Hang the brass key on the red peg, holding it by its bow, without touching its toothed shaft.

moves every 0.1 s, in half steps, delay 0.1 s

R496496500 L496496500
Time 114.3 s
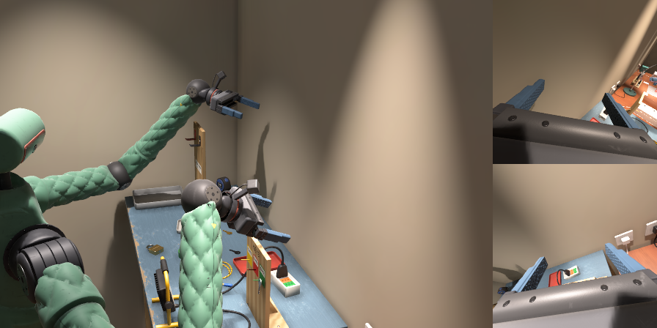C520 R521637521578544544532532411110e472706414 L505608673586521453451508413110e372686719

R496490500 L496490500
R496476500e499480498 L496476500e507484496
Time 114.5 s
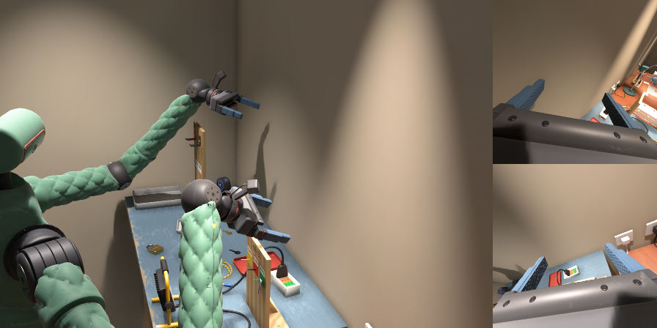C520 R521637521578544544532532411110e472706414 L505608673586521453451508413110e372686719

R497462499e497464499 L496462500e506468495
R496452500e499454498 L496452500e507458496
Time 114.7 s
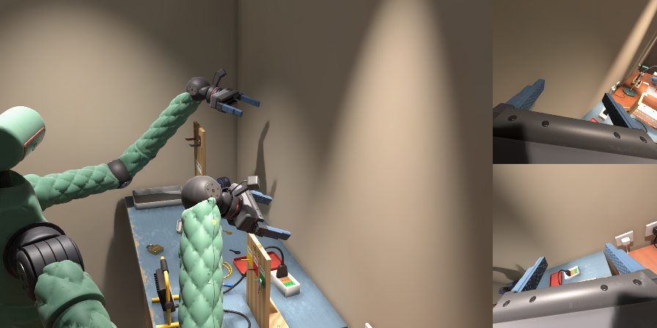C520 R521635521578544544532532411110e472704414 L505606673586521453451508413110e372684719

R496454500e502454499 L496454500e509460495
R498458501e500460500 L498458501e509464495
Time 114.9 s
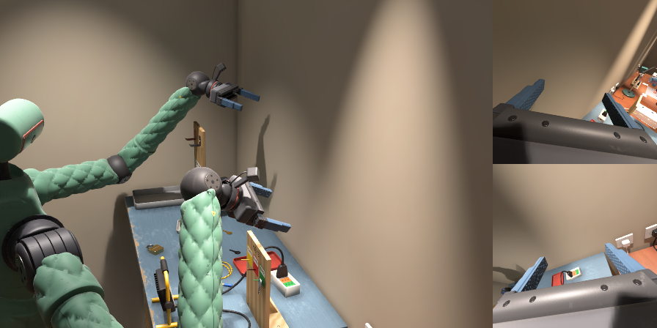C520 R521629521578544544532532411110e472699414 L505600673586521453451508413110e372679719

R498472501e496476502 L498474501e504478496
Re497490499
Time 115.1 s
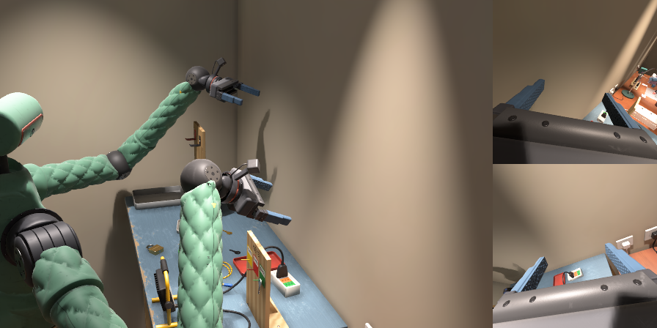C520 R521625521578544544532532411110e472695414 L505596673586521453451508413110e372675719

hold
hold
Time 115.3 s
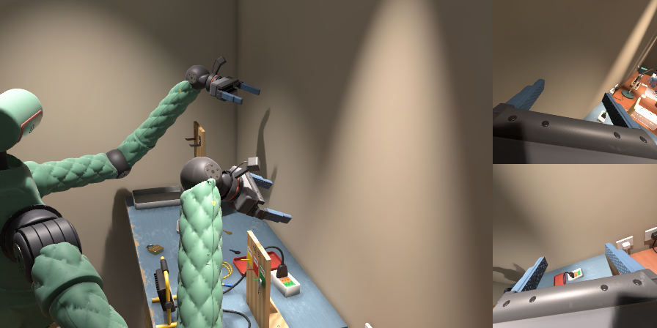C520 R521625521578544544532532411110e472694414 L505595673586521453451508413110e372673719

R496494500
hold
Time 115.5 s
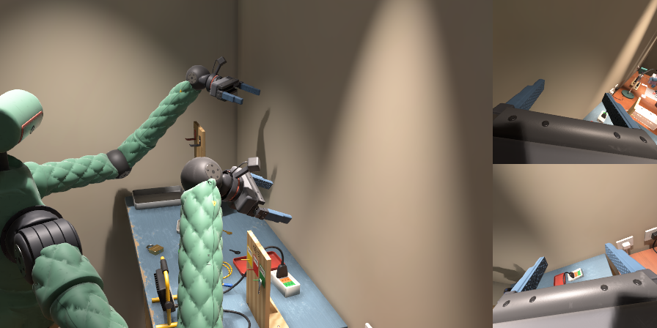C520 R521625521578544544532532411110e472694414 L505595673586521453451508413110e372673719

B497500499
B488502494
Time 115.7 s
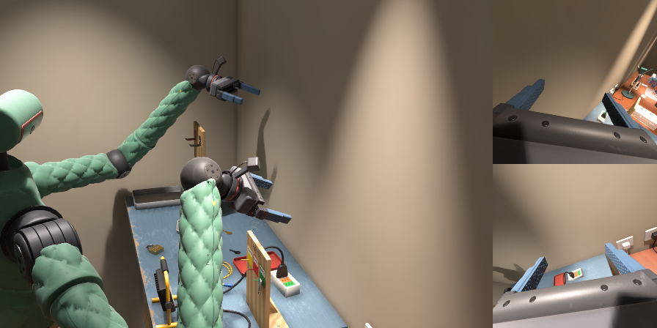C520 R521625521578544544532532411110e472694414 L505595673586521453451508413110e372673719

B475504487
B463505482
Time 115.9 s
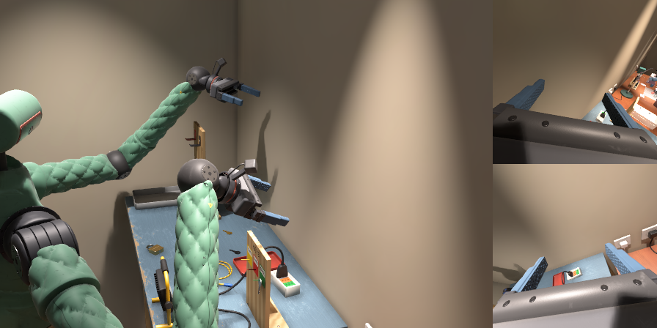C520 R518625517579545543531532410110e469694411 L505596670585521452449507414110e371673718

B453507477
B446509473
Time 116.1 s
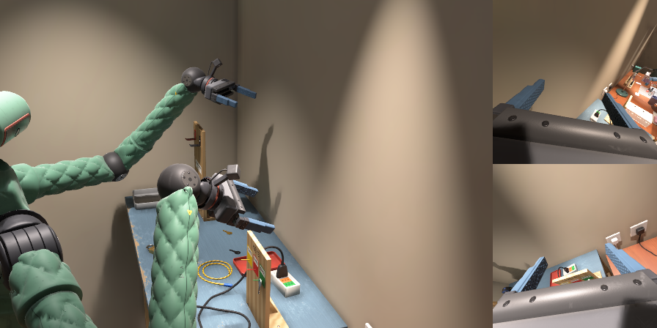C520 R511625509580544541529532410110e458694404 L501596662584521450448507415110e369673713

B442509470
B441509470
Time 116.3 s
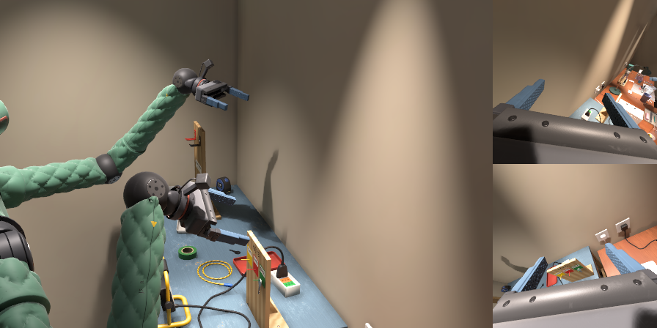C520 R495624491582544537524532409110e442694392 L493595644581521446443508418110e366673705

B445509472
B452507475
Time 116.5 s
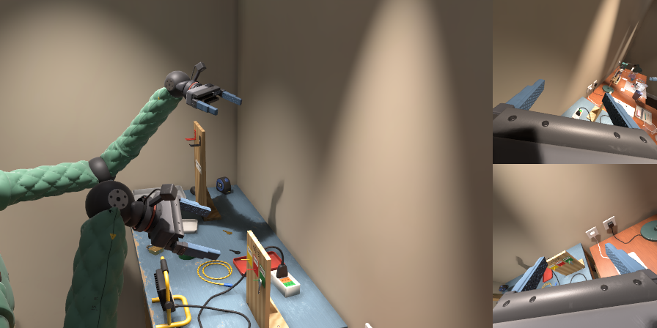C520 R482624478583544534520532408110e423694381 L486595630579521442440508421110e362673696

B460506480
B474504487
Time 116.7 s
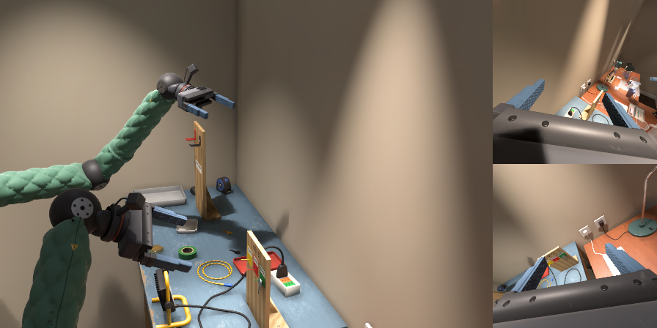C520 R471624467584544531517532407110e408693371 L481595620577521439437508423110e359674689

B487502493
hold
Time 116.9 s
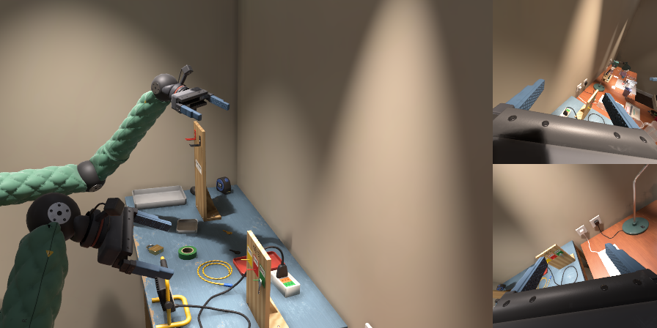C520 R466624463585544529516532407110e399693367 L478595615576521438436508424110e357674685

hold
hold
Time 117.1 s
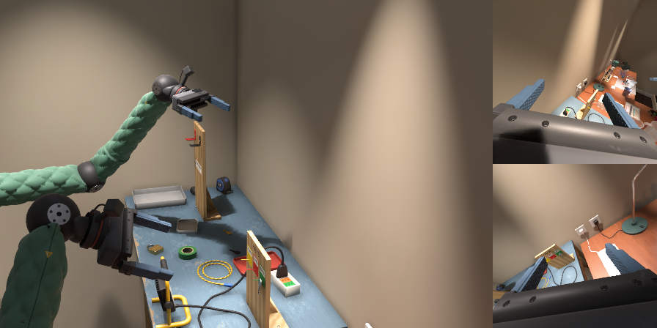C520 R466625463585544529515532407110e397693366 L479596615576521438436507424110e356674684

hold
hold
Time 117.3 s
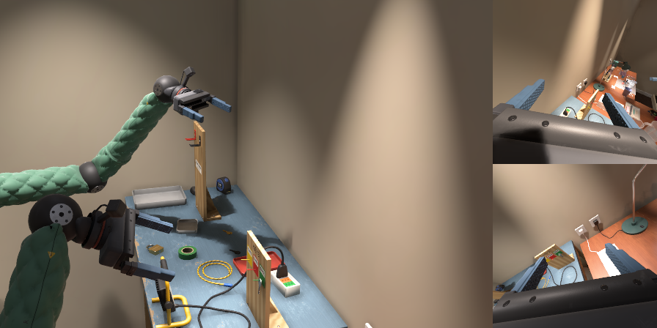C520 R466625463585544529515532407110e397693366 L479596615575521438435507424110e356674685

hold
hold
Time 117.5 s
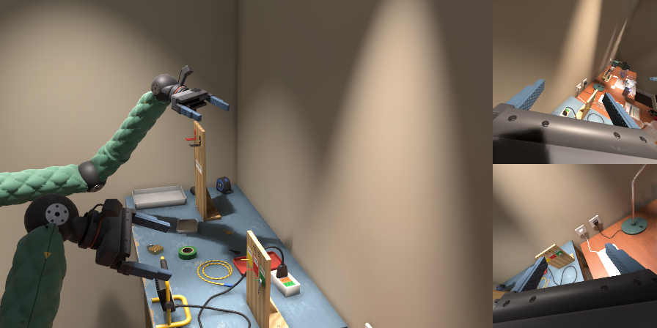C520 R465624462585544529515532407110e397694366 L478595615576521438435508424110e356673685

hold
hold
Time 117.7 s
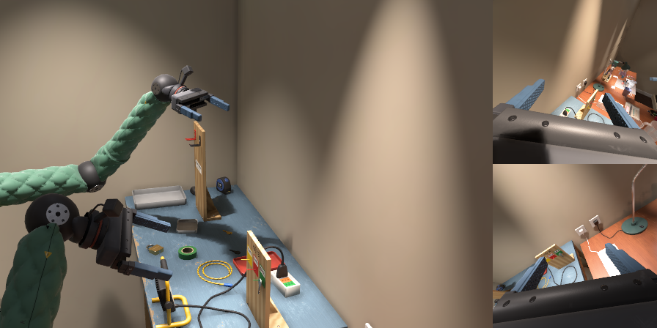C520 R465625463585544529515532407110e397694366 L478595615576521438436508424110e356673685

L498512510494494514495
L503530519489488530488
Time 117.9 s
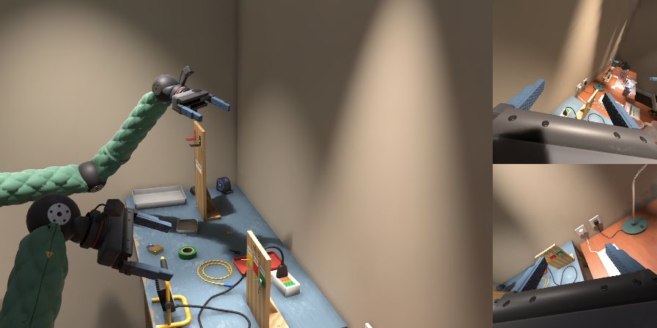C520 R466625463585544529515532407110e397694366 L479596615576522438436506424110e356673685

L508548529484482544500
L511564535482476552492
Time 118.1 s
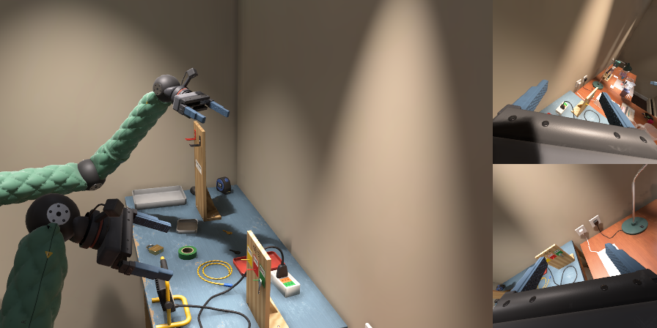C520 R465625463585544529515532407110e397694366 L479599617576527440439497421098e355672686

L515572537482472552500
L516576537482466552492
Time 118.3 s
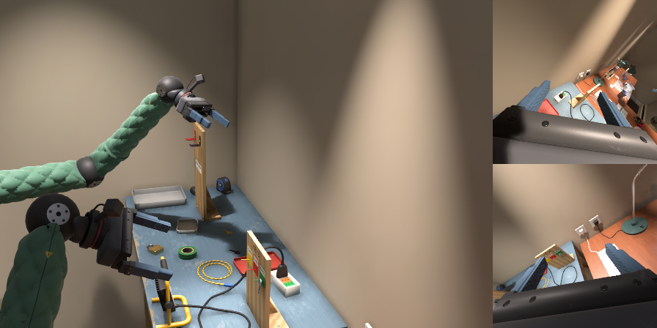C520 R465625463585544529515532407110e397694366 L481608622574541446452476416090e354670687

L515578535485464550500
L515582539486460547493
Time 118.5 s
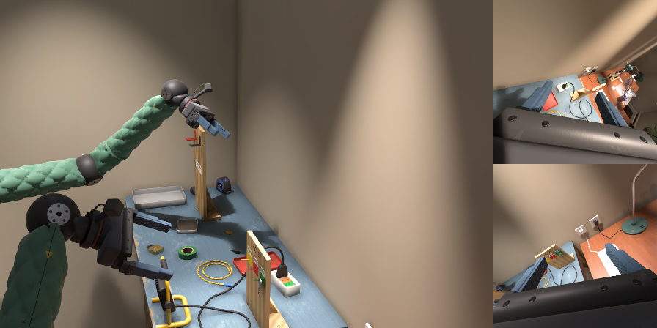C520 R466625463585544529515532407110e397694366 L484617625571551452469462413082e353668688

L514586540487456545500
L514586540489454544492
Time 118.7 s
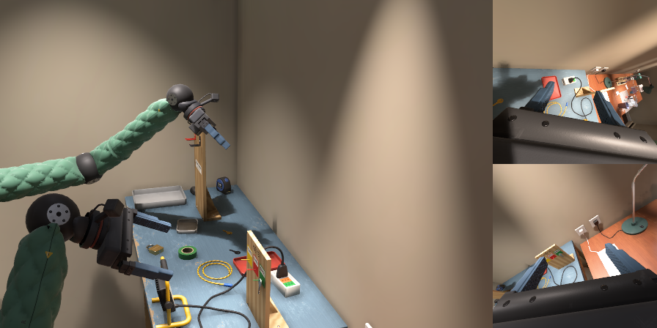C520 R466625463585544529515532407110e397694366 L486627630568562460491454412075e353667689

L514590540492452542500
L512594541494450541493
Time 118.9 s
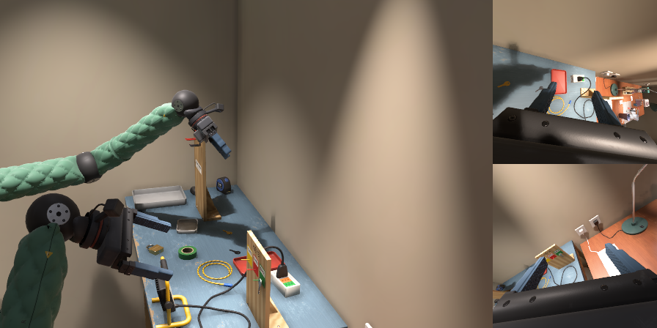C520 R465625463585544529515532407110e397694366 L488637634563571469514451414067e353666688

L510594542497448538500e526502480
L507596541498446537492e527508477
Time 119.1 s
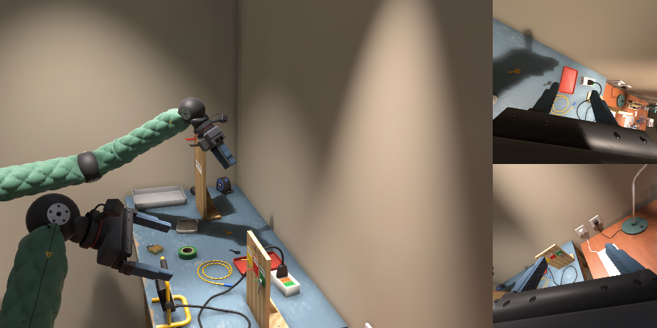C520 R466625463585544529515532407110e397694366 L489648639556580479538453420060e354665688

L505598540502446535500
L501594542505446531493
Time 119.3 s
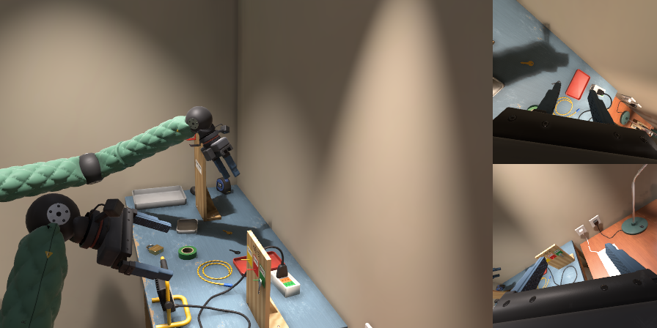C520 R465625463585544529515532407110e397694366 L490656642550586488555458428052e356666686

L498592541506444530500
L496594540510442529500
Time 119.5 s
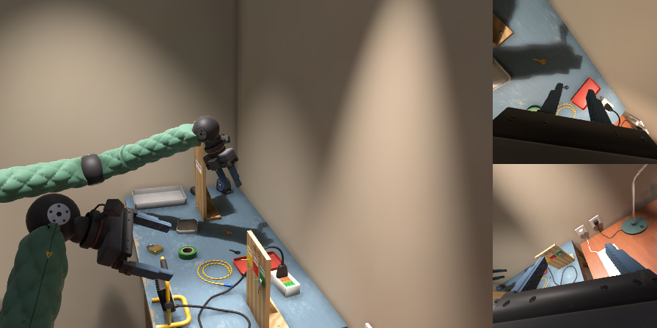C520 R466625463585544529515532407110e397694366 L491667647541591498573466441045e358666684

L495590538513442525500
L493590539514440524500
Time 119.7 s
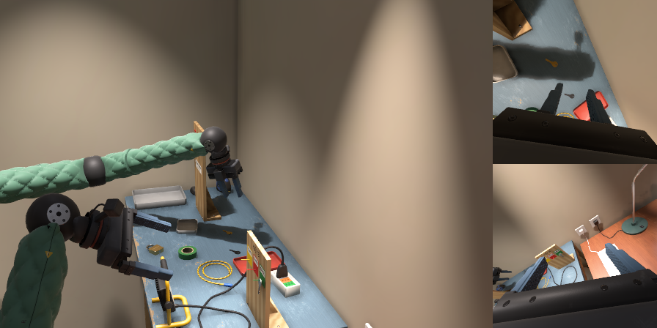C520 R465625463585544529515532407110e397694366 L491681652527596512590480462045e361667682

L492584533515442521500
L490582530518442518500
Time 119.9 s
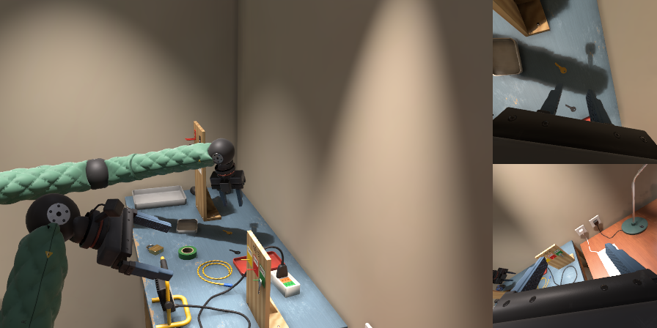C520 R466625463585544529515532407110e397694366 L491691656514597522598490483045e364668679

L488578529522442516500e538494460
L488570524522444513500e542464463
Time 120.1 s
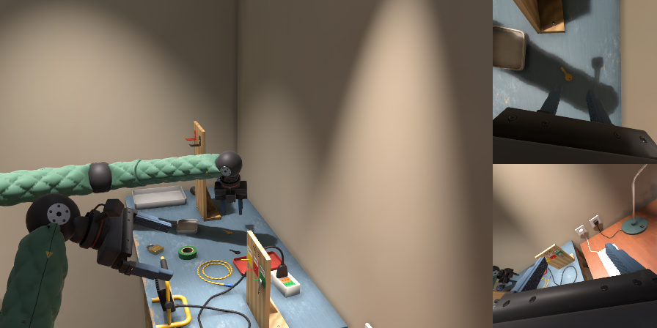C520 R466625463585544529515532407110e398693366 L490700659502595531600497505045e367670675

L489550519521454510500e537464463
L491534513516468505500e535474467
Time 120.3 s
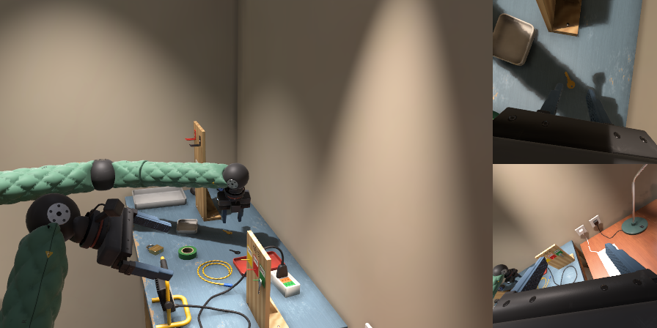C520 R466625463585544529515532407110e398693366 L489706662492593537598500521045e370666673

L492516506510482502500e526482476
L495506503e518492482
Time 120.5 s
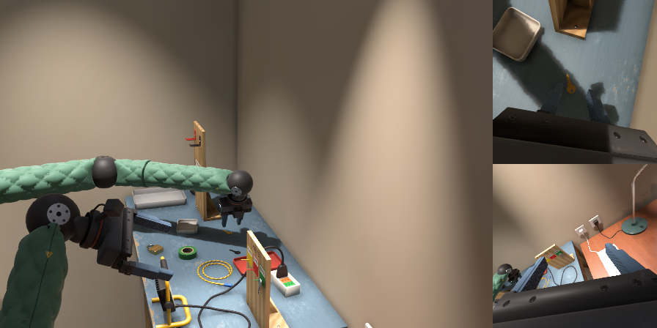C520 R465625463585544529515532407110e398693366 L488711663484589542594500535045e373663671

L496498502500498500500e514496484
hold
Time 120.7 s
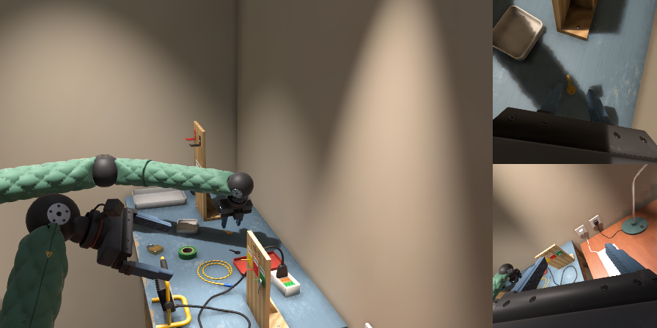C520 R466624463585544529515532407110e398693366 L488712664484589542593500537045e373662670

L497498499
hold
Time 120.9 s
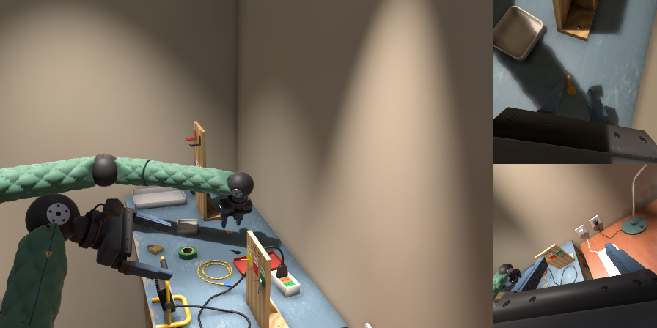C520 R465625463585544529515532407110e397693366 L488712663483589542593500537045e373661670

hold
hold
L496496500
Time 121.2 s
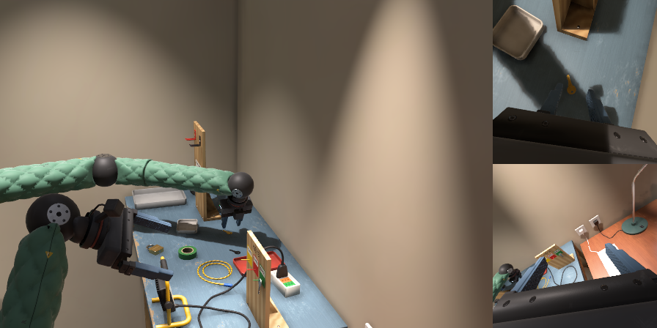C520 R466625463585544529515532407110e397693366 L488712663483589542593500537045e373661670

L494494501
hold
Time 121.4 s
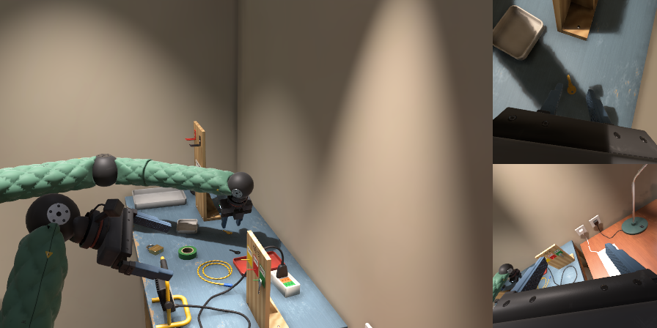C520 R465625463585544529515532407110e397693366 L488712663483589542593500537045e373661670

hold
hold
L492516506500500500496
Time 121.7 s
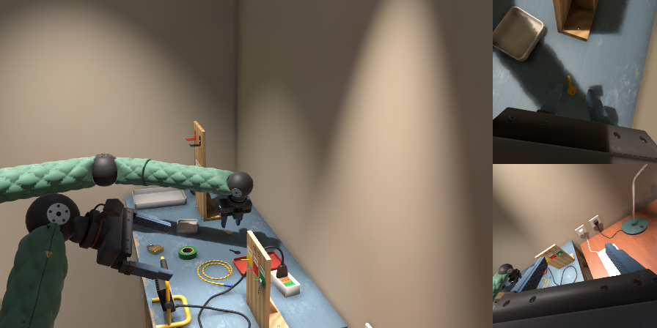C520 R465625463585544529515532407110e397693366 L488711663483589542593500537045e373661670

L486532512
L487534509
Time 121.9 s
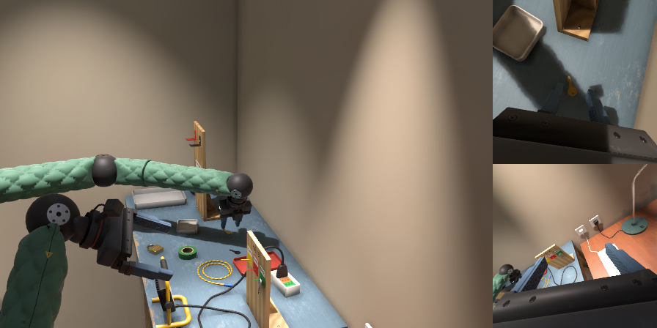C520 R465625462585544529515532407110e398693366 L487714664483589542593500537041e373662671

L493524504500500500496
L496516500
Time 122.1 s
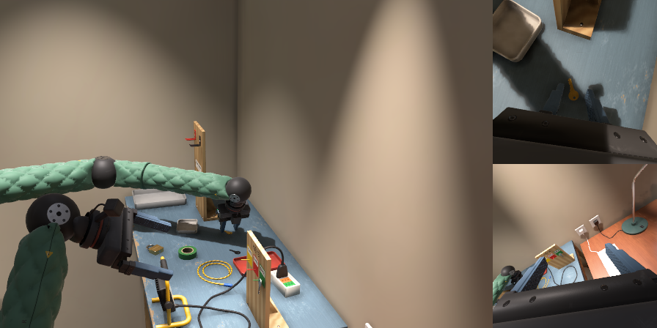C520 R465625463585544529515532407110e398693366 L486718665483589542593500537037e371664672

L497508499500500500497
L497506499
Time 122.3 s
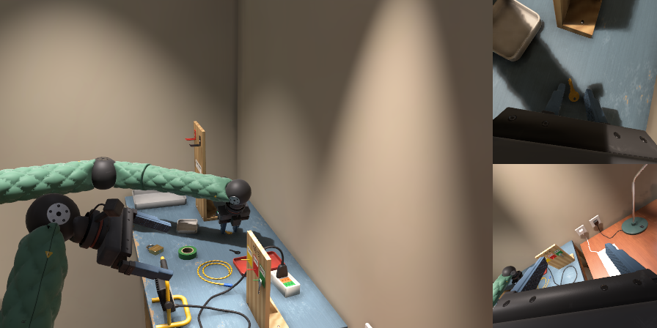C520 R465625463585544529515532407110e397693366 L486719665483589542593500537035e371665672

L497506499500500500496
hold
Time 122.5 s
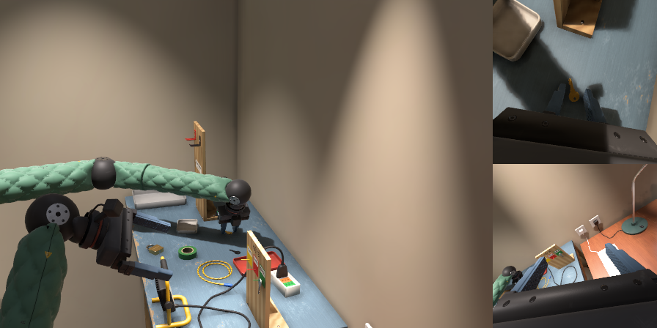C520 R465625462585544529515532407110e397694366 L486719665483589543593500537033e372665671

L498506501500500500496
hold
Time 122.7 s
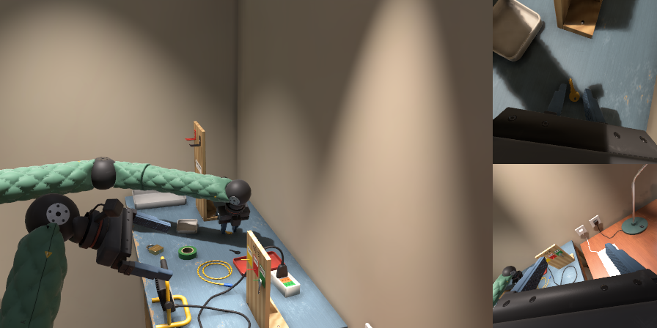C520 R465625463585544529515532407110e397693366 L486719665483589543593500537033e372665671

L498506501497500499496
hold
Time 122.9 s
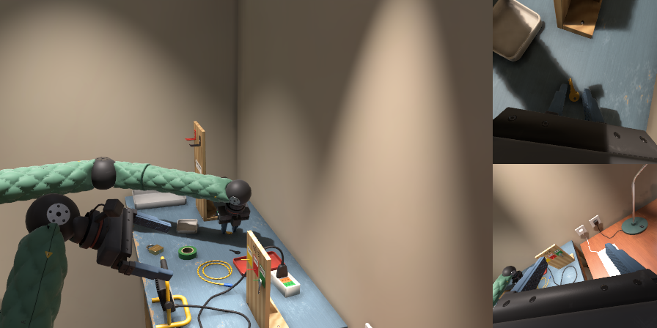C520 R465625463585544529515532407110e397693366 L486719665483589543593500537028e372665671

L496506500500500500496
hold
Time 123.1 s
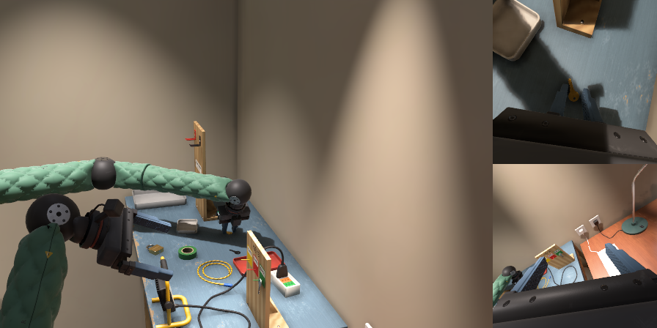C520 R465625463585544529515532407110e397693366 L486719665483589542593500537025e372665671

L496506500500500500496
hold
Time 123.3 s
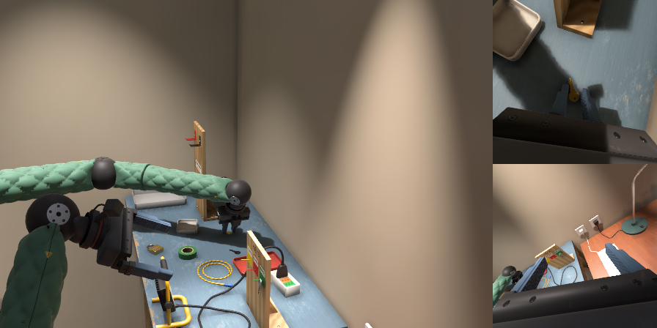C520 R465625463585544529515532407110e397693366 L486719665483589543593500537023e372665671

L498506501497500499496
hold
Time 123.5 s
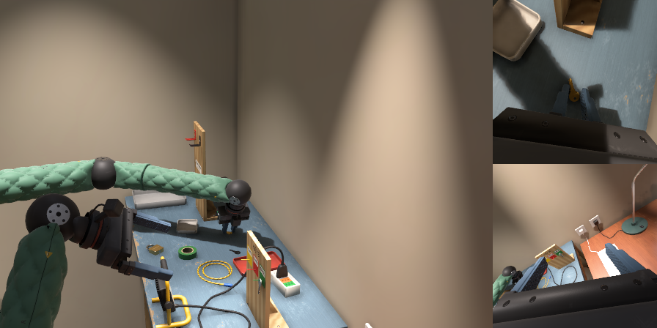C520 R465625463585544529515532407110e397693366 L486719665483589543593500537020e372665671

L496506502500500500496
L496506502500500500500
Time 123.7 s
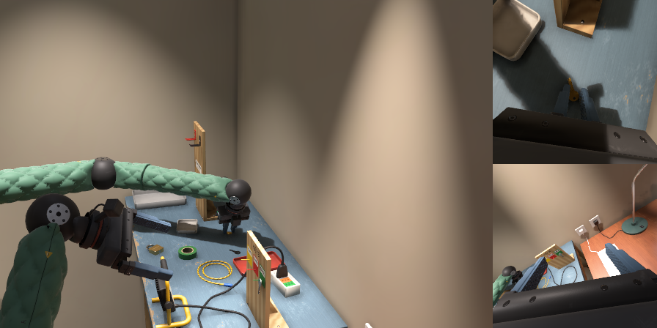C520 R465625463585544529515532407110e398693366 L486719665483589542593500537020e372665671

hold
hold
L494474492496512502500
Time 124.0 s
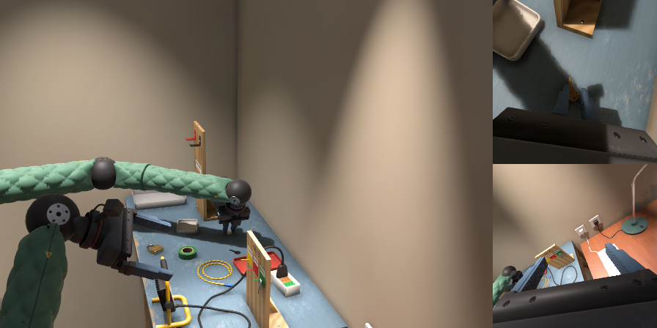C520 R465625463585544529515532407110e397693366 L486719665483589543593500537019e372665671

L493442481496526504500
L492426471494544510500
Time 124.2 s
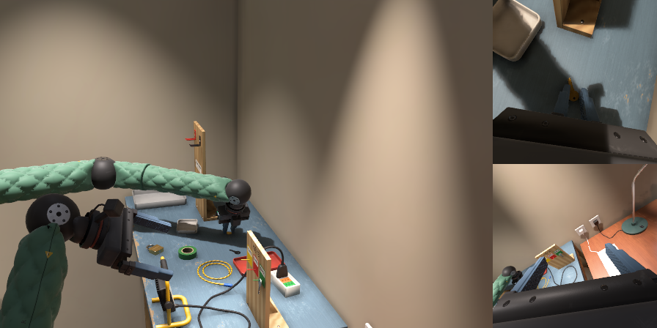C520 R465625463585544529515532407110e397693366 L486719665483589542593501536019e371664672

L490434462491558513500
L493446459489562514500
